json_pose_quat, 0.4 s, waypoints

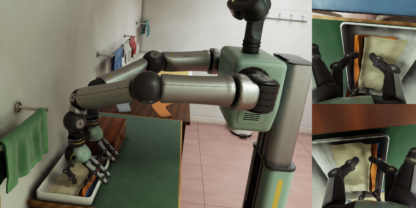R 639 6 56, -4 1 -100, -100 8 4, 23, tips 0 -21 145, 23 102 130, 0 20 147, -23 99 133. L 646 182 56, -9 1 -100, 99 -8 -9, 24, tips 0 22 145, 23 -102 129, 0 -20 146, -23 -103 129. Base. Camera 403 1212 733, -1 -94 -33, -100 -2 8
{"right": {"position": [0.639, 0.006, 0.056], "rotation": [0.008, 0.678, -0.735, -0.017], "gripper": 0.023, "thumb": [0.000, -0.021, 0.145], "index": [0.023, 0.102, 0.130], "middle": [0.000, 0.020, 0.147], "ring": [-0.023, 0.099, 0.133]}, "left": {"position": [0.646, 0.182, 0.056], "rotation": [0.032, -0.733, -0.679, 0.031], "gripper": 0.024, "thumb": [0.000, 0.022, 0.145], "index": [0.023, -0.102, 0.129], "middle": [0.000, -0.020, 0.146], "ring": [-0.023, -0.103, 0.129]}, "base": [0.000, 0.000, 0.000]}

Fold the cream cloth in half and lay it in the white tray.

{"right": {"position": [0.583, 0.010, 0.128], "rotation": [-0.003, 0.678, -0.735, -0.003], "gripper": 0.024, "thumb": [0.000, -0.022, 0.145], "index": [0.023, 0.103, 0.129], "ring": [-0.023, 0.103, 0.129]}, "left": {"position": [0.593, 0.185, 0.128], "rotation": [-0.001, -0.733, -0.680, 0.002], "middle": [0.000, -0.021, 0.146]}}
